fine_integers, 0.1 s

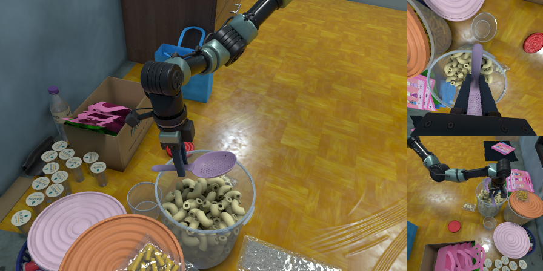R 489 239 269, -15 9 -98, -55 -84 0, 18. Camera 656 654 800, -33 -65 -69, -91 40 7
48904,23872,26946,-29545,8766,2638,1825

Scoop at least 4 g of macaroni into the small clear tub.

48905,23871,26046,-29543,8759,2638,1487
